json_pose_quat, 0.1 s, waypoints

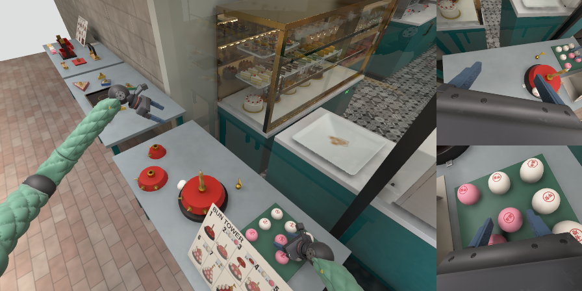R 799 -275 42, 31 59 -75, 89 -46 0, 70. L 913 455 373, 54 -54 -64, -71 -71 0, 110. Base. Camera 313 -254 998, 61 39 -69, 53 -85 -1
{"right": {"position": [0.799, -0.275, 0.042], "rotation": [0.185, -0.799, -0.484, -0.305], "gripper": 0.070}, "left": {"position": [0.913, 0.455, 0.373], "rotation": [0.162, 0.837, -0.347, 0.392], "gripper": 0.110}, "base": [0.000, 0.000, 0.000]}

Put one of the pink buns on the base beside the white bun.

{"right": {"position": [0.802, -0.268, 0.026], "rotation": [0.182, -0.800, -0.482, -0.308]}}
